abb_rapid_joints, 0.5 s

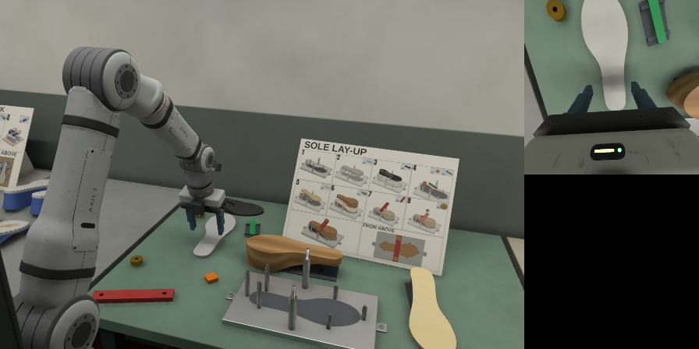R joints 20 21 113 2 33 -6, 547 -177 57, 20 -5 -98, -27 -96 0, 71. Torso joints 379. Base. Camera -472 -333 631, 93 1 -38, 2 -100 2
MoveAbsJ [20.5,21.4,113.1,2.0,33.5,-6.2], vmax, fine, tool0;
g_MoveTo 71.0;
Set_torso [379.3];
Set_base [0.0,0.0,0.0];

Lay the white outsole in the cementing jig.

MoveAbsJ [20.7,22.5,113.3,2.1,32.0,-6.6], vmax, fine, tool0;
g_MoveTo 59.0;
